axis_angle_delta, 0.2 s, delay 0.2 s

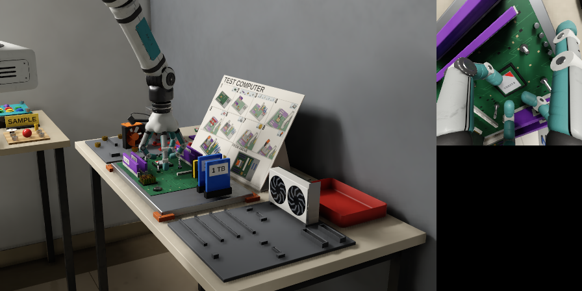R 629 209 47, 0 0 -100, 99 -15 0, 41, tips 0 -30 132, 101 -33 139, 16 23 133, -17 23 133, -100 -33 139. Base. Camera -158 -1120 555, 58 76 -29, 80 -60 0

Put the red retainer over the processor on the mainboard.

position: 0.0 0.0 3.8; rotation: 0.14 -0.99 -0.02 0.1; gripper: 4.5; thumb: 0.0 0.0 0.0; index: 0.7 -0.2 -0.6; middle: 0.1 0.2 0.0; ring: -0.1 0.2 0.0; little: -1.1 -0.3 -1.0
base: 0.0 0.0 0.0
